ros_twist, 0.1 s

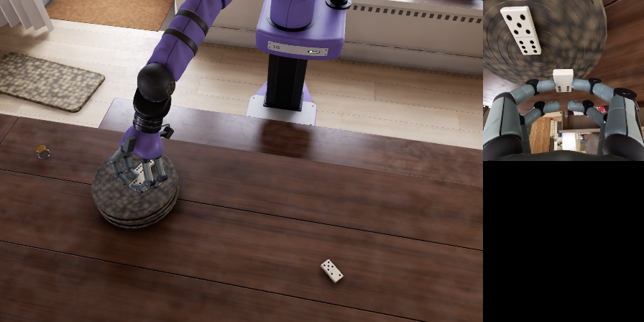R 812 -278 104, 49 -21 -85, 40 92 0, 20, tips 18 -18 130, 18 19 130, -18 14 129, -18 -14 129. Camera 1248 53 855, -59 -11 -80, -19 98 0

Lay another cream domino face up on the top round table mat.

twist: {linear: {x: 0.000, y: 0.000, z: 0.000}, angular: {x: 0.00, y: 0.00, z: 0.00}}
gripper: {position: 0.006}
thumb: {thumb_x: 0.000, thumb_y: 0.000, thumb_z: 0.000}
index: {index_x: 0.000, index_y: 0.000, index_z: 0.000}
middle: {middle_x: 0.000, middle_y: 0.000, middle_z: 0.000}
ring: {ring_x: 0.000, ring_y: 0.000, ring_z: 0.000}
